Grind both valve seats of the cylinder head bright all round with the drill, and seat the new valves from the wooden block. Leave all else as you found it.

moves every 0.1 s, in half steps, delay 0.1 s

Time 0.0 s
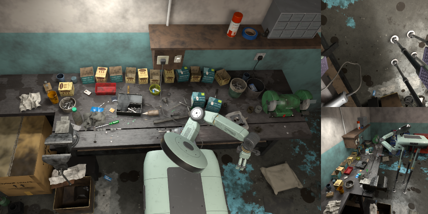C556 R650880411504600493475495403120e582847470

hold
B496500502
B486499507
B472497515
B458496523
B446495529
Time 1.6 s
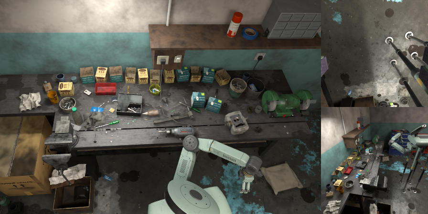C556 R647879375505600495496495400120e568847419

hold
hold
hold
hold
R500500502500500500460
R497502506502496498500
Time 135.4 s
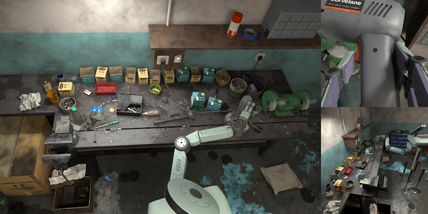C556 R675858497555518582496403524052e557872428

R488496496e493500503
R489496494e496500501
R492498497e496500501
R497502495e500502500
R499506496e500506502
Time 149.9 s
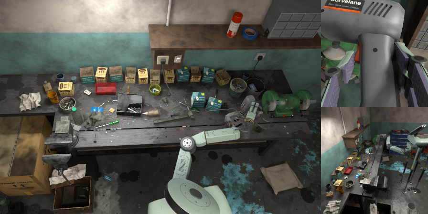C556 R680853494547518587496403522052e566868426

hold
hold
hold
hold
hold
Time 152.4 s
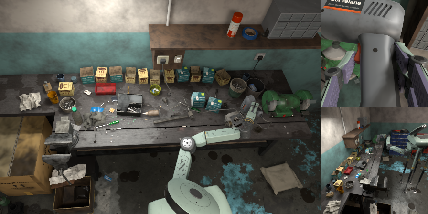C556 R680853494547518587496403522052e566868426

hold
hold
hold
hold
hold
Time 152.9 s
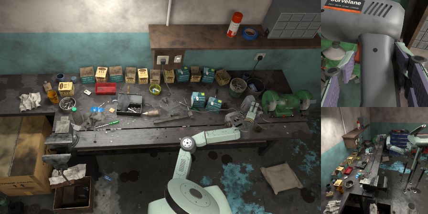C556 R680853494547518587496403522052e566868426

R498496498
R498500498
R498508498
R498510498
R498512498
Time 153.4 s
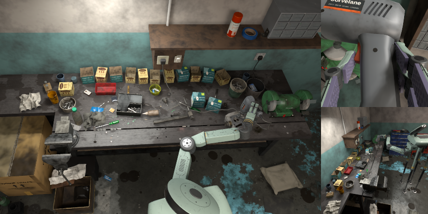C556 R680856494547518587496403522052e565870427

R498510498
R498508498
R498504498
R497500495
R495498491
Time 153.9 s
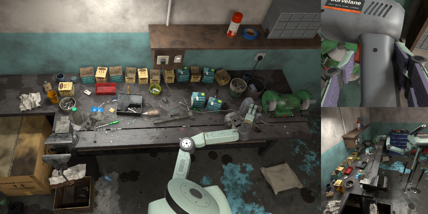C556 R680860494547518587496403522052e565872427

R497496490
R503494492
R507492493
R509492495
R508490501
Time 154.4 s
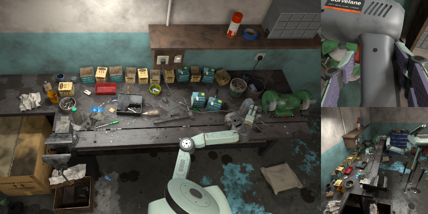C556 R681861493546517587497402521052e565873427

R507490505
R505488505
R502488502
R500488502
hold
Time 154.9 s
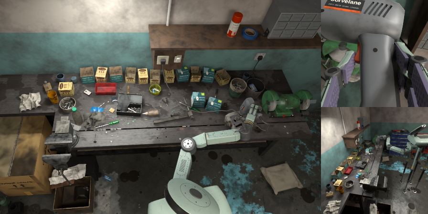C556 R681861495546519587498403522052e567872426

R500490500
R498490500
hold
hold
hold
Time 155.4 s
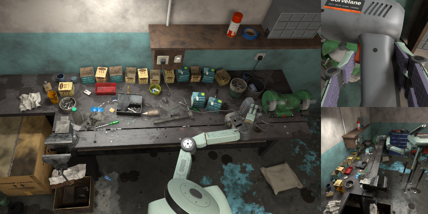C556 R681860495546519587497403523052e567872426

hold
hold
hold
hold
hold
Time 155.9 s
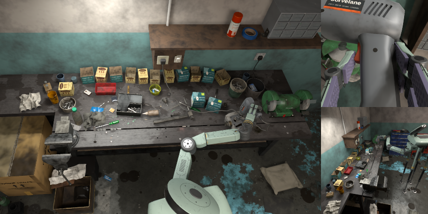C556 R681861495546519587497403523052e567872426

hold
hold
hold
hold
hold
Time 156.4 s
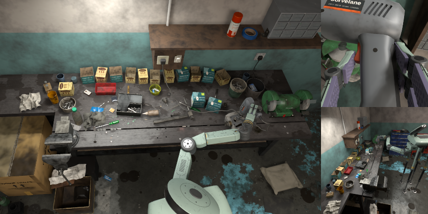C556 R681861495546519587497403523052e567872426

hold
hold
hold
R500486502
R497482504
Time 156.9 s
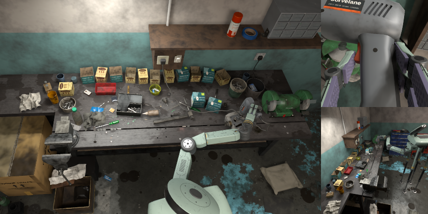C556 R681861495546519587497403523052e567872426

R495480505
R495484505
R493488503
R494492501e492496503
R492492501
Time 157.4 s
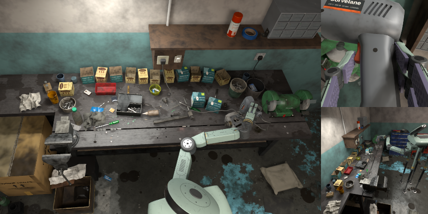C556 R680859496546519587496403523052e566871427

R492492499
R492494499
R492494499
R492492499
R492490497
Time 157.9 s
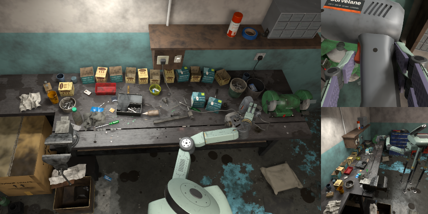C556 R679859496547518586495403523052e564871427

R493492495
R493492495
R493494493
hold
R495492493
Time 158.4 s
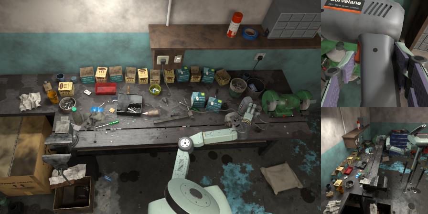C556 R678859495547517586494403522052e563872427

R495492493
R495492491
R497494492
R497494492
R497494492
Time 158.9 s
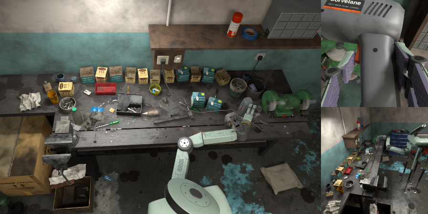C556 R677859494548516586494403521052e562872428

R499494492
R501494492
R501494490
R501494490
R503494490
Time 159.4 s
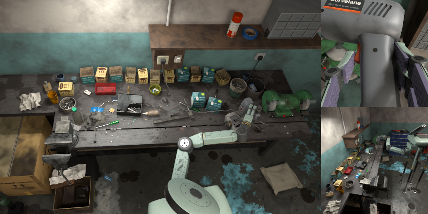C556 R678859492547515587494402520052e562873428

R505494493
R505494493
R505492493
R507492493
R507492493
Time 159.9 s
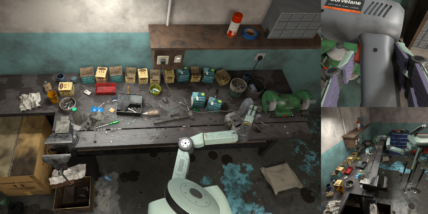C556 R679859492547515587495402520052e564872427

R507494495
R507492495
R507492495
R507490495
R507490497
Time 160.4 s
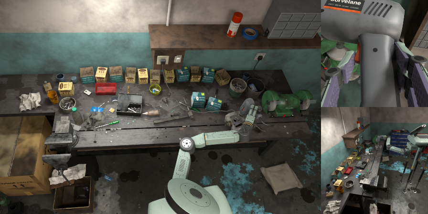C556 R681859492546516587496402520052e565872427

R506490499
R506492499
R506492499
R506490501
R504490501
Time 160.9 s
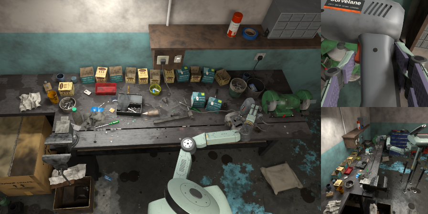C556 R682859493546517587497402521052e567871426

R502490502
R502490502
R501490504
R502490502
R499492504
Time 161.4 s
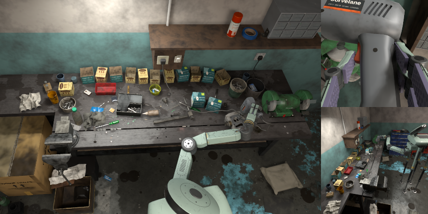C556 R682859495546518587498402522052e568871426

R497492504
R495492503
R493494503
R492498503
R492500503
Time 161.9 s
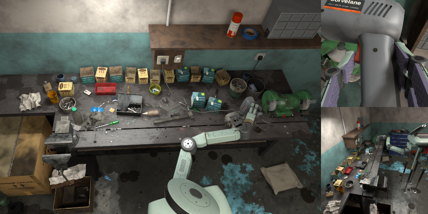C556 R681859495546519587497403523052e567871426

R493498503e490502503
R494490501
hold
R494488501
hold
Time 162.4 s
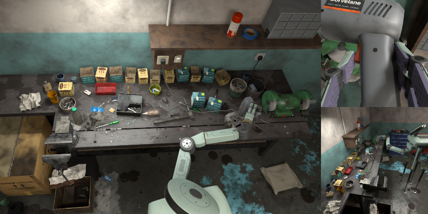C556 R680860496547519586496403523052e565871427

hold
hold
hold
hold
hold
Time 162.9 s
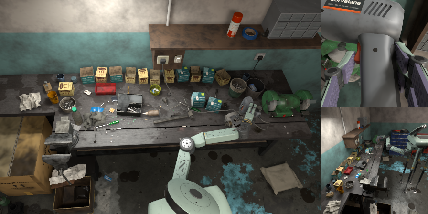C556 R680860496547519586496403523052e565871427

hold
hold
hold
hold
hold
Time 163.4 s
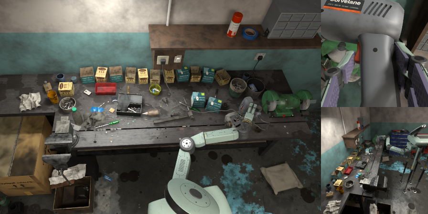C556 R680860496547519586496403523052e565871427

hold
hold
hold
hold
hold
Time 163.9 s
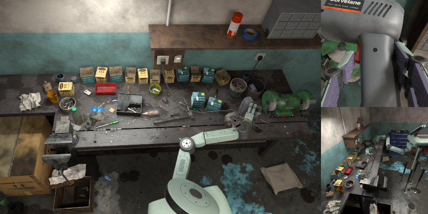C556 R680860496547519586496403523052e565871427

R498486500
R496482499
R494482499
R492486499
R492490497
